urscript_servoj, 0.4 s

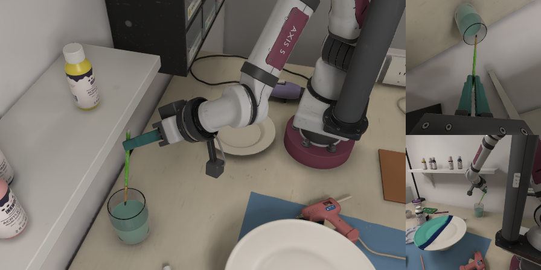R joints -72 23 115 117 -57 -9, 304 355 221, 80 8 -59, 21 89 41, 5. Camera -3 730 721, 28 -64 -72, -91 -40 0
servoj([-1.2563, 0.3983, 2.0149, 2.0414, -0.9934, -0.1494])
rq_move(238)

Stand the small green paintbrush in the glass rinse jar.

servoj([-1.2661, 0.5530, 2.0124, 1.9130, -0.9758, 0.0559])
rq_move(254)
